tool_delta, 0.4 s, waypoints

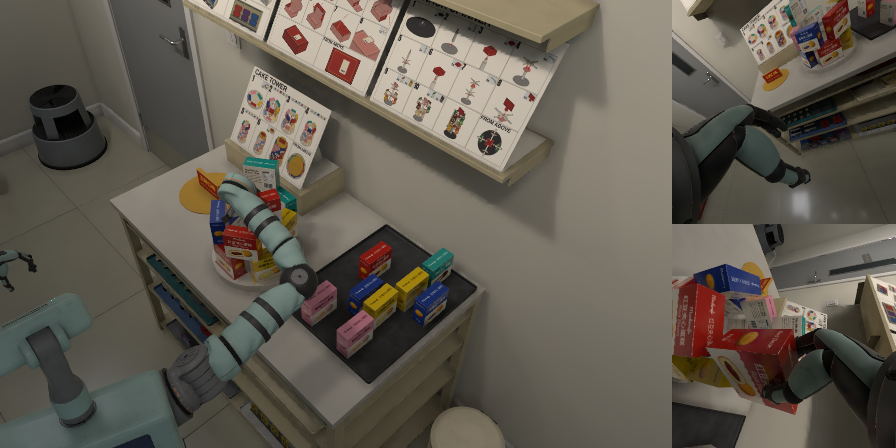R -205 1083 1218, 50 83 23, -41 -1 91, 41, tips 13 12 104, 18 65 105, 3 65 106. L -826 1162 998, 17 98 -8, -41 0 -91, 61, tips 12 -3 104, 18 -76 105, 3 -76 105. Base. Camera 1417, 1 69 72, 100 -1 0

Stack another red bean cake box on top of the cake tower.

R518499526500500500485t500515498i500492499m500493498 L500500500500500500501t500501500i500500500m500500500 B500500500
